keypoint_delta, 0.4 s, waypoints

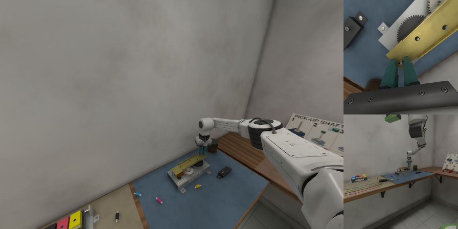R 210 546 640, 0 100 0, -100 0 -2, 17. Base. Camera 1531, 0 37 93, 100 0 0

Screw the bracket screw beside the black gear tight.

R500502500483501499517501500 B500500500
